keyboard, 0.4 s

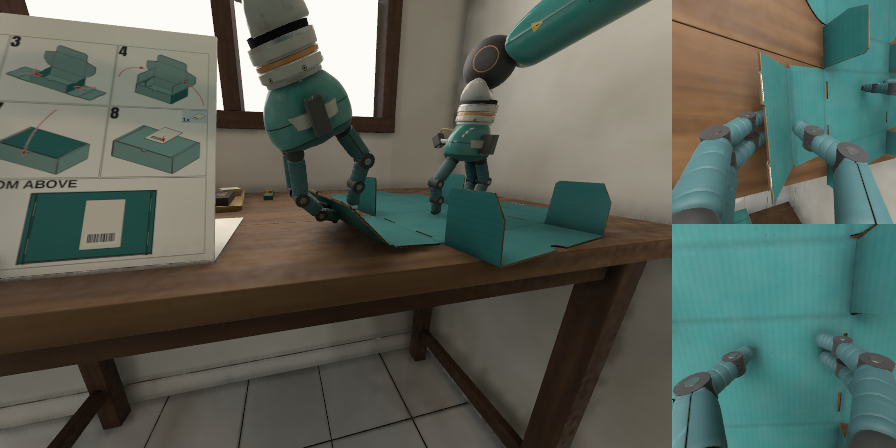R 232 85 441, -5 99 13, 91 -1 41, 69, tips 0 -42 145, 12 42 146, -12 48 145. L 6 53 295, 30 86 41, 87 -42 25, 19, tips 0 18 145, 12 -19 147, -12 -16 147. Base. Head -18 16. Camera 105, 0 27 96, 100 0 0

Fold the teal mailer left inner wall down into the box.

R> x1 L> d1 r1 w2 e1 l1 x4 thumb 0 -3 0 index 0 2 0 middle 0 -1 1
